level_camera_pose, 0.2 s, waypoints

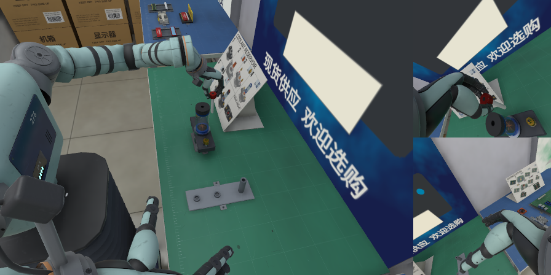R -13 272 108, 27 48 83, 82 33 -46, 81, tips 13 -10 103, 18 89 104, 3 90 105. L 35 506 658, 1 100 2, -84 2 -55, 17, tips 12 -23 104, 20 -54 105, 5 -53 104. Base. Camera 801, 2 74 67, 100 -3 0
R497568277527548583582533454081t500500500i500500500m500500500 L509627414501600502416502445017t500500500i500500500m500500500 B500500500

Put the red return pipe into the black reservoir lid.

L504625423500600502421501438003t502485495i499507498m500506498
